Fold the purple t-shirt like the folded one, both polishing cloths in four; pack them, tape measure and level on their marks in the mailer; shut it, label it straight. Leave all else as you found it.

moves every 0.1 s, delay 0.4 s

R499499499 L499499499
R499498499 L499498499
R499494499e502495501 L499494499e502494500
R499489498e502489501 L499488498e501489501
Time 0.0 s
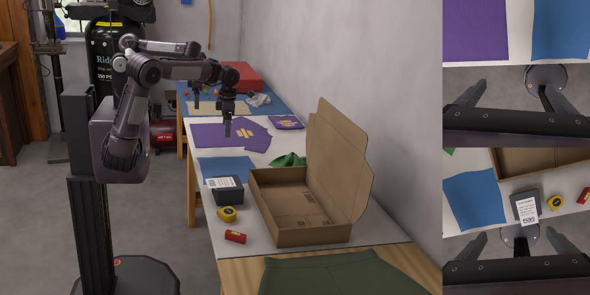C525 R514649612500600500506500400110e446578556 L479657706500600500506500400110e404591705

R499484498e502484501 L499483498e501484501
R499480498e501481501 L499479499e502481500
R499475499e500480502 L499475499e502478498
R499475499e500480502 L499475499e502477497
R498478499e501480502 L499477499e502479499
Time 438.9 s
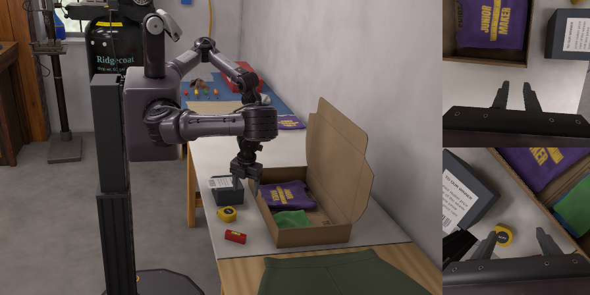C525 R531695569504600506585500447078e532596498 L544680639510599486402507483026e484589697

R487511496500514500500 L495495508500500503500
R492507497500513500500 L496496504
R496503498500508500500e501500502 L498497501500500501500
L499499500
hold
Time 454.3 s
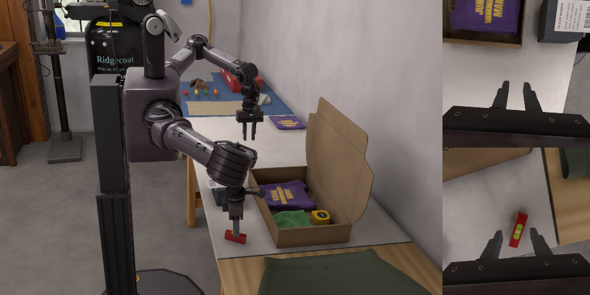C525 R524713534507600500497500400051e512612468 L540675649503599487402500483026e479587699

R499502500
hold
R499499500500500500492
hold
hold
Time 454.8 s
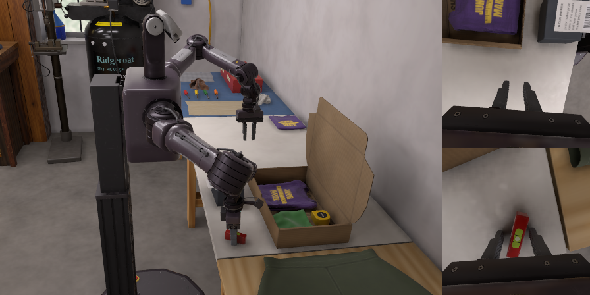C525 R523720534507600499493500400048e512616468 L540675649503599487402500483026e479587699

hold
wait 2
R499500499500500500491
hold
R499499500
R499499500500500500491
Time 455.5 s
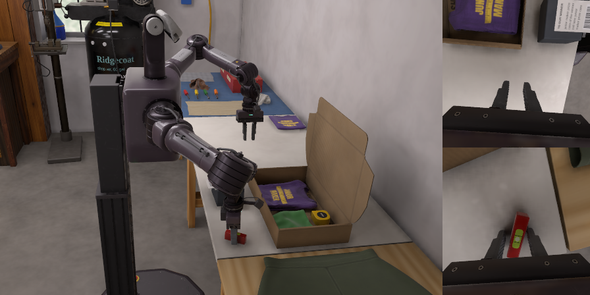C525 R523720534507600499493500400040e512616468 L540675649503599487402500483026e479587699

hold
R499500500500500500490
R499500500500500500491
hold
hold
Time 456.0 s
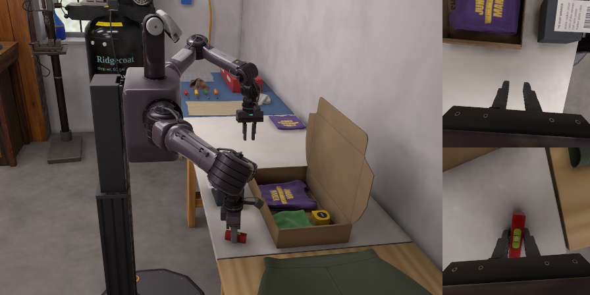C525 R523720534507600499493500400022e512616468 L540675649503599487402500483026e479587699

R499500500500500500490
R499500500500500500490
R499500500500500500490
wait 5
R500495500500499500500
R501489500500498500500
R503482501500497499500
R504476501500497499500
R505472501500497500500
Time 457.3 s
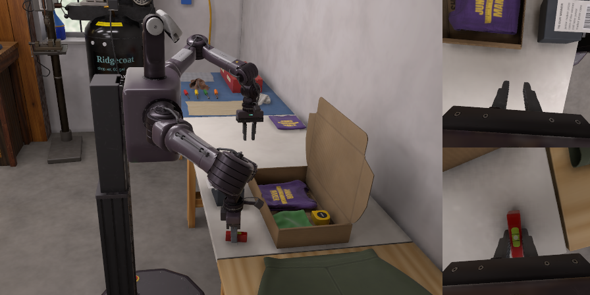C525 R523719534507600499494500400019e512616468 L540675649503599487402500483026e479587699

R506471501500497500500
R506474502500497500500
R508478502500497500500
R512482503500497500500
R516485504500498500500
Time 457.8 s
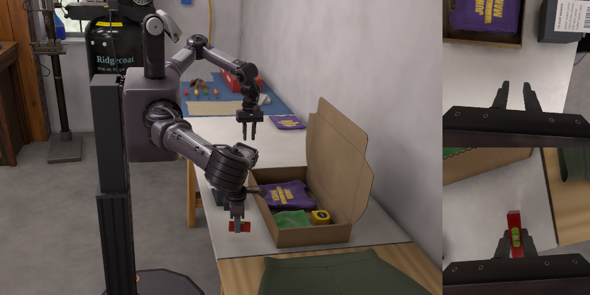C525 R526706534507600500500500400019e510611466 L540675649503599487402500483026e479587699

R521486505499498500500e510489509
R526487506499497500500
R531489506500497500500
R533490506500497500500
R534492507500497499500
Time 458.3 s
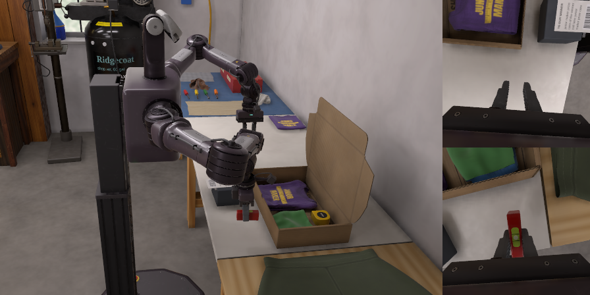C525 R535696536507600500504500400019e512607468 L540675649503599487402500483026e479587699

R534495507500497499500
R533498507e514494518
R534499507500498500500e514491519
R536499507e515490523
R538499508500498499500e515493524
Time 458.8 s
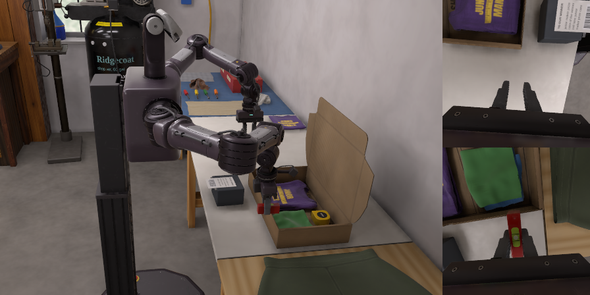C525 R553692538507600500510500401019e518604474 L540675649503599487402500483026e479587699

R539500508500498499500e515497525
R538501507e515500527
R537501507500498499500e514501528
R535500507
R532500506500498500500
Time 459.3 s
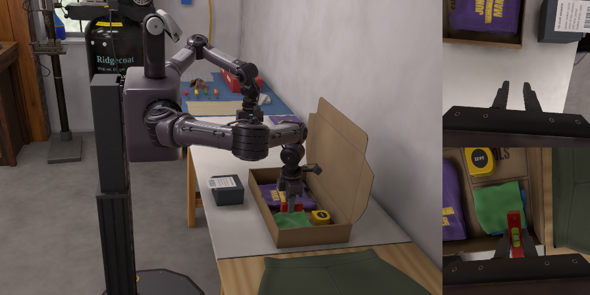C525 R575692542507600501514500401019e527600486 L540675649503599487402500483026e479587699

R529502506
R526506505500499499500
R524510504
R522515504
R520521504
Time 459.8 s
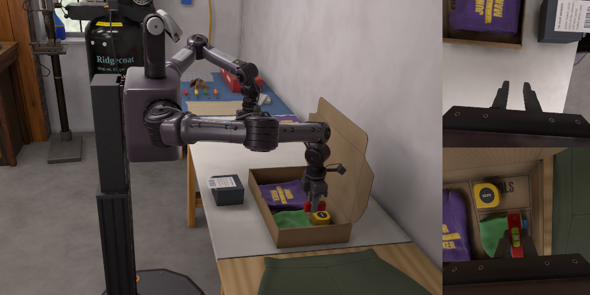C525 R594693545506600501517500401019e534601500 L540675649503599487402500483026e479587699

R515523503
R511521502
R506520501
R502518500
R499515499
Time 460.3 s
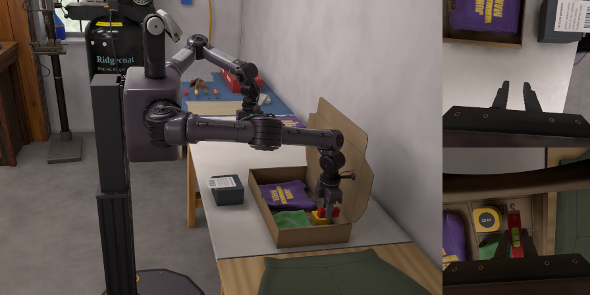C525 R607703547507600501518500402019e538609514 L540675649503599487402500483026e479587699

R499511499
R499506499
R498501499
hold
hold
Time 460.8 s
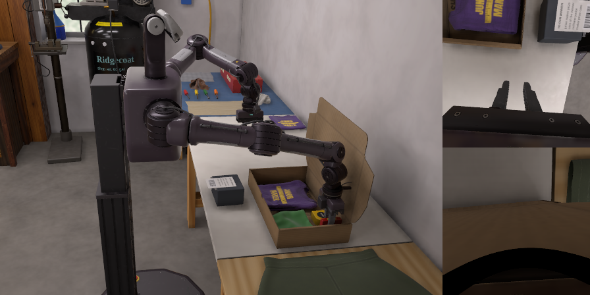C525 R609712547507600501518500402019e539616520 L540675649503599487402500483026e479587699

hold
hold
R497499498
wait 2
R497499499
hold
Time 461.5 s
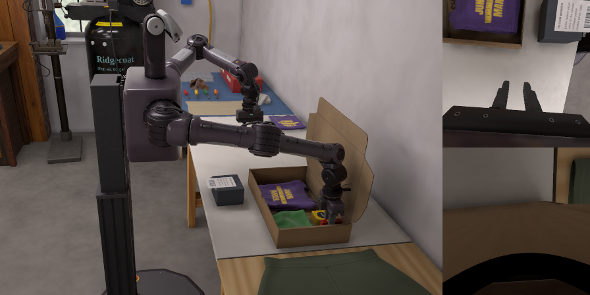C525 R609713547507600501518499402019e538616520 L540675649503599487402500483026e479587699

R498499499
R498501499
R497504499
R497507499
R497509499
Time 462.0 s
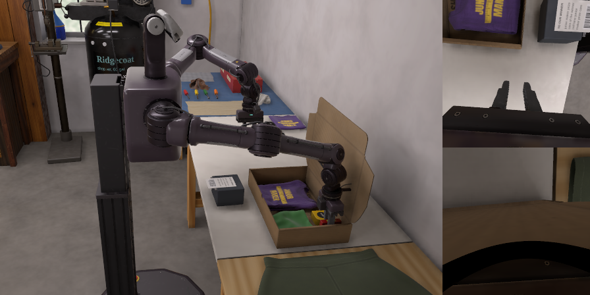C525 R609713547507600501517499402019e538616519 L540675649503599487402500483026e479587699

R497510499
R497508499
R498505499
hold
hold
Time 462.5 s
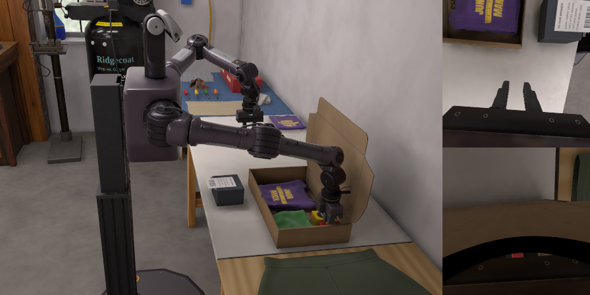C525 R608717547507600501517500402019e538619520 L540675649503599487402500483026e479587699

R497499499500500500508
hold
R498499499501500500512
hold
R498499499500500500500
hold
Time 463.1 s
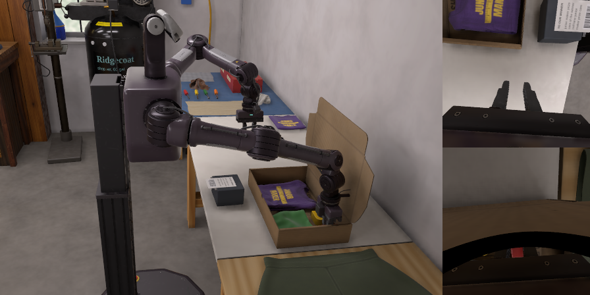C525 R608719547507600501517499402019e538620521 L540675649503599487402500483026e479587699

hold
hold
hold
R498495499
R497489499
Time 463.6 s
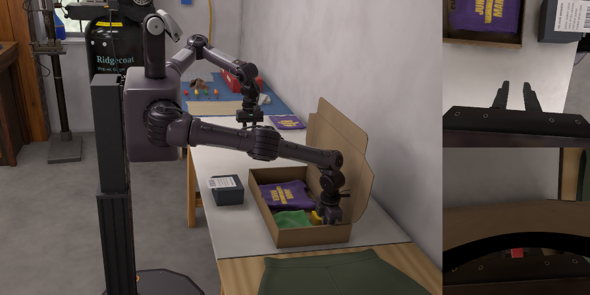C525 R608719547507600501517500402031e538620521 L540675649503599487402500483026e479587699

R497481499
R497476498
R496474498
R495472498500499500500
R493469497500495500500e499480491
R491467494500491500500e498477487
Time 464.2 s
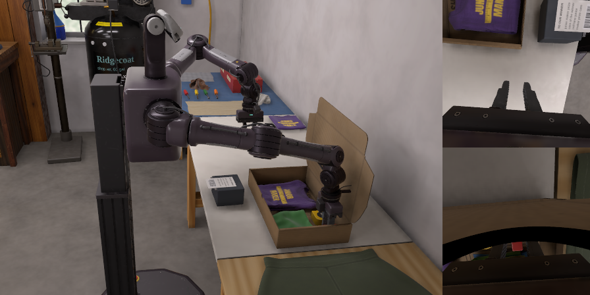C525 R608712547507600501518500402031e538615517 L540675649503599487402500483026e479587699

R488465491500489500500e496477484
R487465489500489500500
R488471490500489501500
R491479493500489501500
R495490496
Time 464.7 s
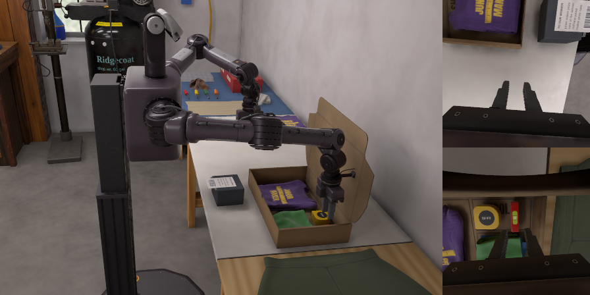C525 R604695545507600502529500404031e536603508 L540676649503599487402500483026e479587699

R498497499500498500500
hold
hold
hold
hold
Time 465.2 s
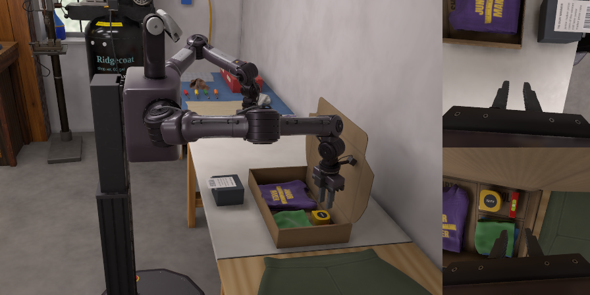C525 R600685542506600503542500409031e534598502 L540675649503599487402500483026e479587699

R499500500
hold
hold
R499499500
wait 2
R498496498501493499500 L502496500499500498503
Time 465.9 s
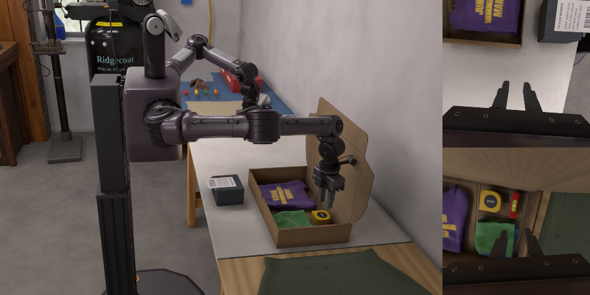C525 R601686542506600503543500409031e534598502 L540675649503599487402500483026e479587699

R498491496501486497503 L506492500498500496505
R498485492501484497500 L510486500498500496500
R497481489501484497504 L515482501498500496500
R497476487501484497500 L520478502499500496500
R497473486501484497506 L523474502499501496505
R497470485502484497500e490484488 L525472502498501495500e507488491
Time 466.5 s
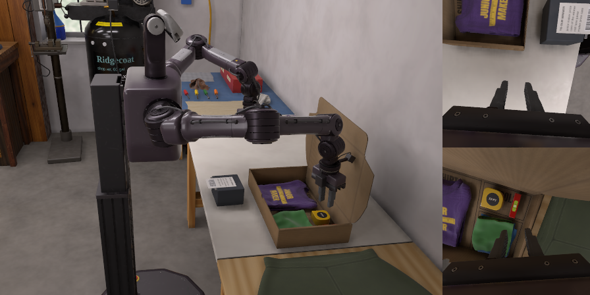C525 R600682540509599505557499418031e532596499 L543672649507599484402504483031e477587700

R497468484501484497500 L526472503498500495500
R497468484501484497500 L526472503499500496500
R498470484501484498503 L525474503498500496504
R500473485501485498500 L525477503498500495500
R501476488501485497500 L523480503498500495500
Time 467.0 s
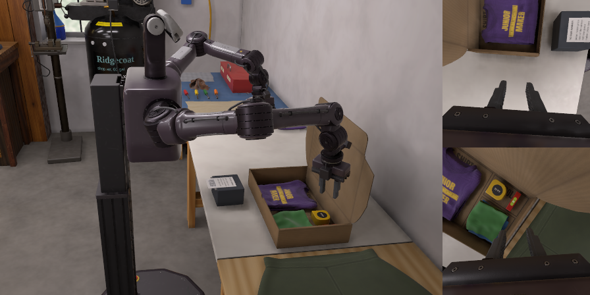C525 R599667533513599511579496439037e525588489 L556658650515597481402511483036e479582697

R502478490502484495500 L521483502498501496500
R504479491504484494500 L519486502498501496500
R508479491505485494500 L518487501498500496500
R511479491504485494500 L518487501498500496500
R514480493504485493500 L519487502498501496500
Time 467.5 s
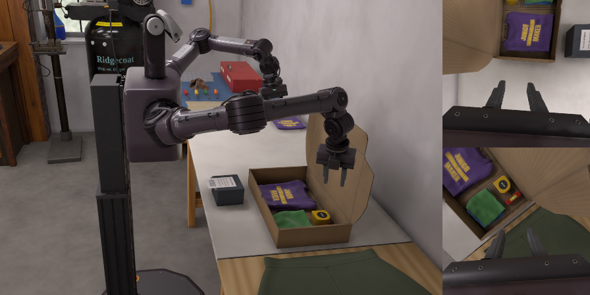C525 R600652525515597517594492466040e520583484 L570646651522595476403518483040e484579692

R515481495504485493500 L519488502498501496500
R515483496504485494500 L518490502498501496500e510497491
R515486498504485494500 L517491501498501496500
R514490500505485493500 L517493502498500495500
R513493502504486494500 L517496502497500496500
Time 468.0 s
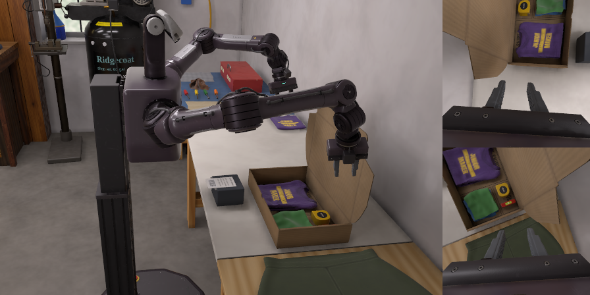C525 R606642520520593530598481494040e518581484 L582640651528592472404524483040e488578688

R515497504502491496500 L518499502
R517501506 L519502503
R518504506 L520503503
R517505507e516509533 L518504503
R513504506 L513503502
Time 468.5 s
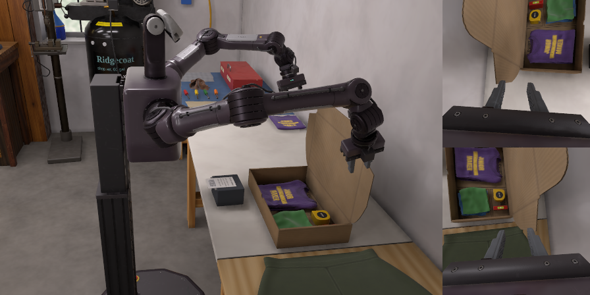C525 R616637520520589541594471517040e523580492 L592637651533589468406529483040e493578684

R507501504 L508502501500500499500
R501500502
L498500501
hold
hold
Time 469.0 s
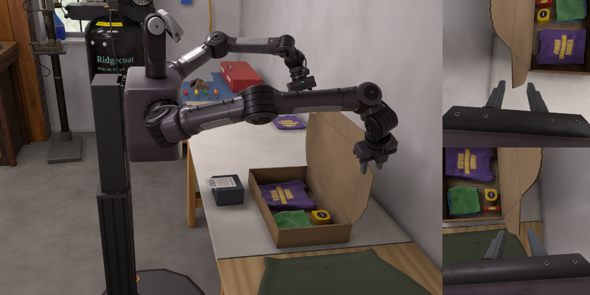C525 R625639523520589541594471517040e530583505 L602639652533589468406529483040e500580677

hold
hold
R497500501
L497500501
R496500501
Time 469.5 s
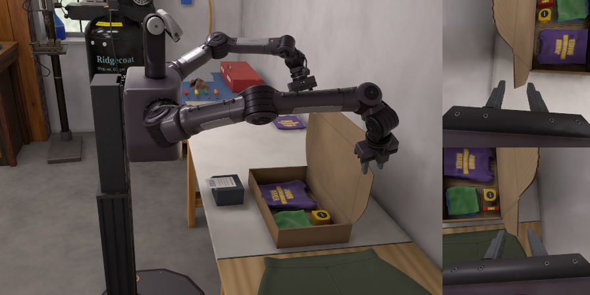C525 R625639523520589541594471517040e531584505 L602639653533589468406529483040e500580677

hold
hold
hold
R498502501 L499503499
R498506503 L501506497
R499511505 L503510495
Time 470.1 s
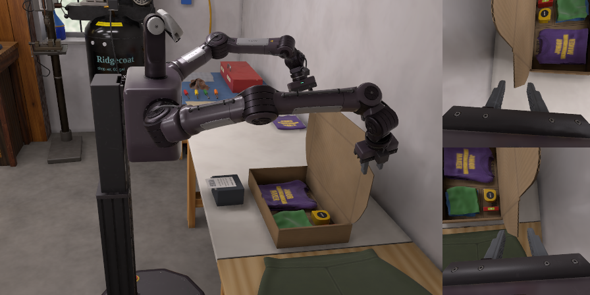C525 R625639523520589541594471517040e531584505 L602639653533589468406529483040e500580677

R500514506 L504513494
R500515506 L504515493
R499514507 L504515494
R498511505 L503511495
R497507503501500500496 L499507496500500500496
R492503500 L492502497
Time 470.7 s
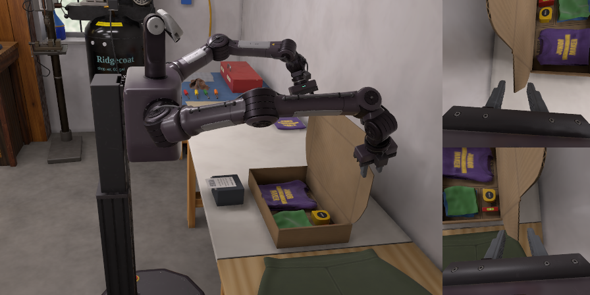C525 R626645525520589541594471517040e532587505 L604645650533589468406529483040e503583676

R485501498500500500490 L486501497500500500490
R483499497 L485499498
R484499497500500500494 L486499498500500500484
R485501497 L486501497
R485502498500500500493 L486502497500500500493
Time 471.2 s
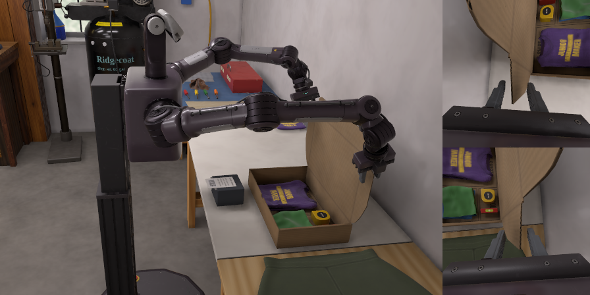C525 R625650527520589542594471517032e530588500 L604649648533589468406529483040e502585678

R485502498 L486502497e493498506
R486501498 L486501497
R490500499 L490500499
hold
hold
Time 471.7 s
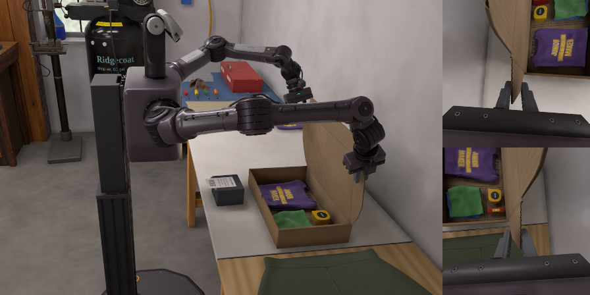C525 R618650525520589542594471517018e525587489 L597650647533589468406529483017e497584684

hold
L498500500
hold
R496499500500500500495 L497499500500500500495
R492500499 L493500499
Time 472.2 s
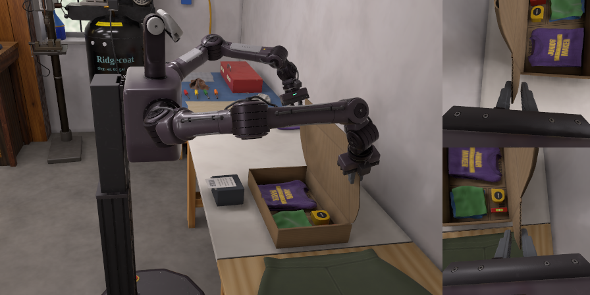C525 R615651525520589542594471517018e524587487 L594650646533589468406529483017e495584685

R489501498 L489502498
R490501498 L489502498500500499496
R492500499 L492501499500500500496
R495500499500500500496 L495501500500500500497
R497501500
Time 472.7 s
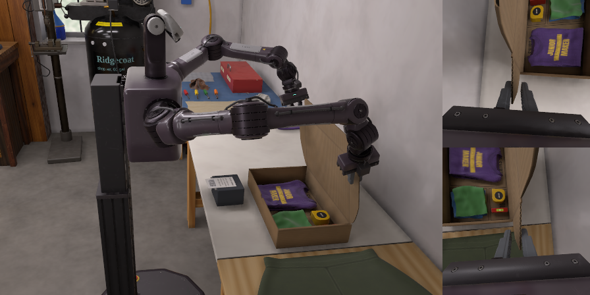C525 R614651525520589542594471517018e522588484 L592651646533589468406529483012e494584687

R498500500500500500497 L498500500500500500497
L499500500
hold
hold
R498499501500500499497
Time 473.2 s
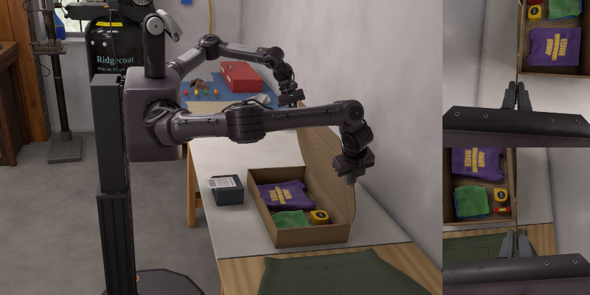C525 R611652524520589542594471517004e521588482 L590652646533589468406529483004e493585688

L499499500500500499504
hold
R499499501500500499504
hold
hold
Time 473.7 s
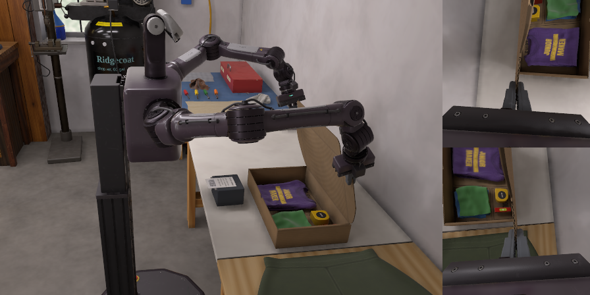C525 R611652524520589542594471516003e521588482 L590652646532589468406528483003e493584688

hold
hold
hold
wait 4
R496500501502506500500 L497500499498494498500
R494500500504513500500 L495500499496487498500
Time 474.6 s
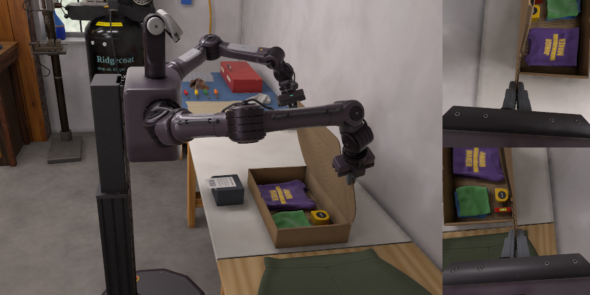C525 R611652524520589542594471516003e521588483 L590652646532589468406528483003e493584688

R493500501504515500500 L494501498495485498500
R493500501505515501500 L494501498495485498500
R494500502505516501500 L494501497495484499500
R494500502505516501500 L495501497495484499500
R494500502505515501500 L495500496495485498500
R494500503505516501500 L495500496495485498500
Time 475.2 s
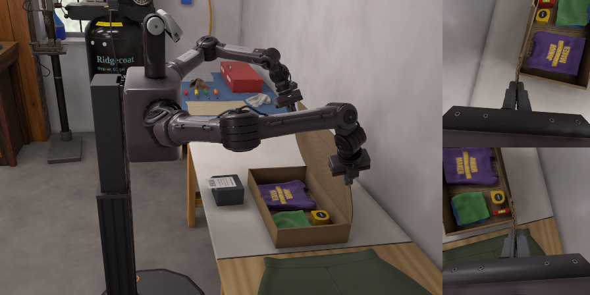C525 R609652524527587542596472495003e516592475 L588652645540587470412528462003e489588693

R494500503505516501500 L496500496495485499500
R494499503505516501500 L496500495495484499500e499501501
R494499504505515501500 L496500495495484499500
R494499504504515501500 L496500494496485499500
R494500504504515501500 L496501494496485499500
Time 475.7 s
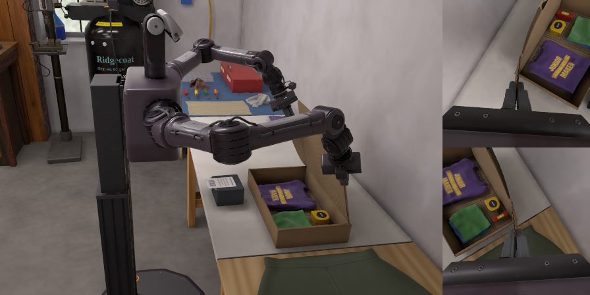C525 R606653525537584539591476465003e510596469 L586653644548584476427524436003e486591696

R494500505504516501500 L497501494496485499500
R495499505504516501500e500500500 L497500494496485499500
R495499505504514501500e501499501 L497500494496486499500
R496499504503508500500e502499502 L498500496498491499500
R498499502501503500500
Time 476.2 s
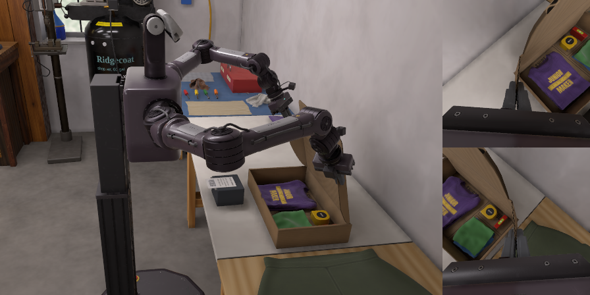C525 R604654526546582533577482438003e507599465 L584653641555582484449518416003e486591696

hold
hold
R498498502500501500500 L498500499500499500500
R497499503502507500500 L498500497498493499500
R495499505504513500500 L497500494497487499500
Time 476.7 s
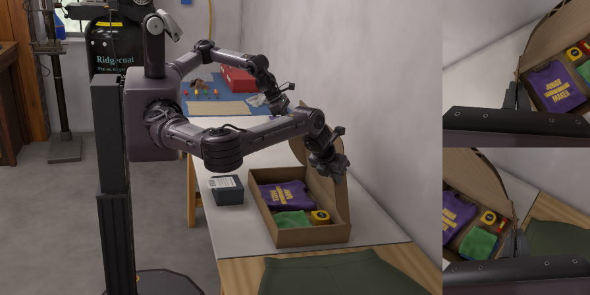C525 R603654528549582530568486428003e506599465 L584654640557582489462514409003e487591695

R495499506504516501500 L498500493496484499500
R495499507504517501500 L498500493496484499500e513496489
R496499507504517501500 L499500493496484499500e514495487
R496499507504516501500 L499500492496483499500e516497486
R496499508504516501500 L499500492496483499500e516496485
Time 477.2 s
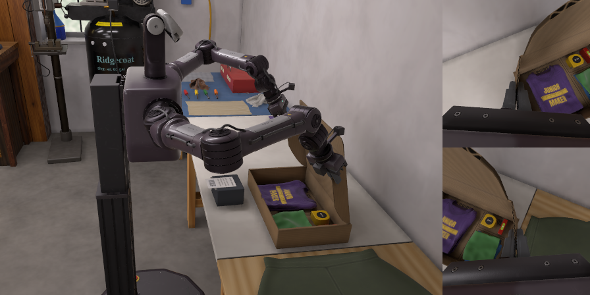C525 R602654529553581525554490417003e507599465 L583654638559581495478510403003e490591693

R497498508504517501500 L500500492496484499500
R497498508504517501500 L500500492496484499500
R498498508504516501500 L501500493496484499500
R498498509504516501500e513493515 L501500493496484499500
R498498509504515501515e513493516 L501500493496485499515
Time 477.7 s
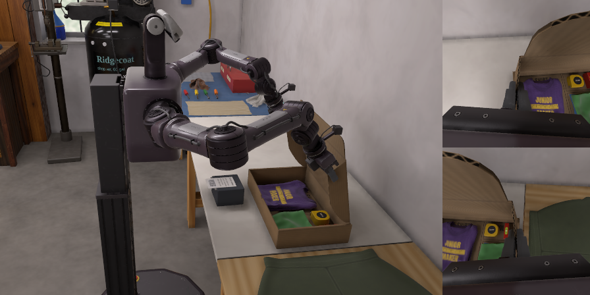C525 R601654533558581513524498403003e511598468 L583654634559581508510502401003e497588686

R497499509502509500500e510494513 L500500492498491499500
R496499510501503500527 L500500490499498500527
R496499511500499500500 L500500490500501500500
R496499510 L501500492
R497499508 L501500495
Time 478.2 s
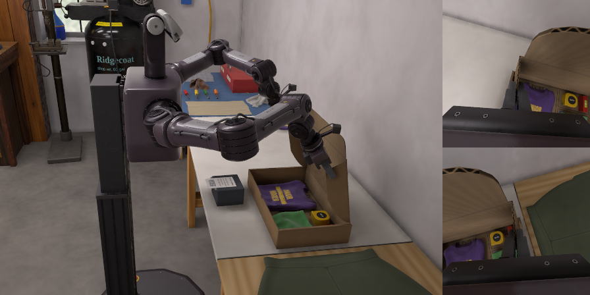C525 R601654536559581502497505400003e517595475 L584653631556581518538495407007e504587677

R499499506 L501499494
R499499506 L502499493
R499499507 L502499493
R499499508 L502499494
R499499508 L502499494
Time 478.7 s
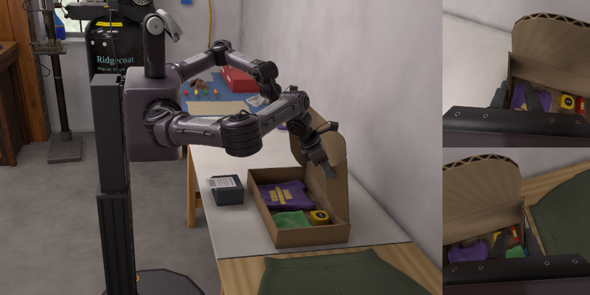C525 R600654540559581502497505400030e519594477 L585654627556581519537495407031e506587674

R500499508 L503499495
R500499507 L503499495
R500499505 L502499496
R500499503
R499499502
